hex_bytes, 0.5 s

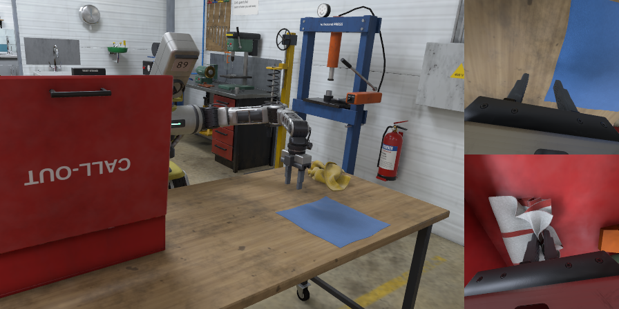R -501 541 1028, 1 100 -1, 57 -1 -82, 10. L 255 492 1321, 0 100 -1, 57 -1 -82, 51. Base. Camera 573, 1 28 96, 100 -5 0

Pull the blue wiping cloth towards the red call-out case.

8048C47D18028088027D48008008008008008008A0800800800
